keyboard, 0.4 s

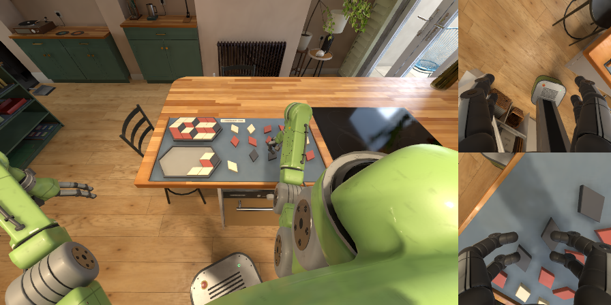R 247 649 478, -1 100 0, -74 0 67, 46, tips 18 -31 131, 18 31 131, -18 31 131, -18 -31 130. L -544 556 197, 0 100 0, 75 0 67, 126, tips 18 74 147, 18 -74 147, -18 -74 147, -18 74 147. Base. Head -25 53. Camera 710, 0 80 61, 100 0 0

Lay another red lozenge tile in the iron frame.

R> d89 f4 w15 q4 x1
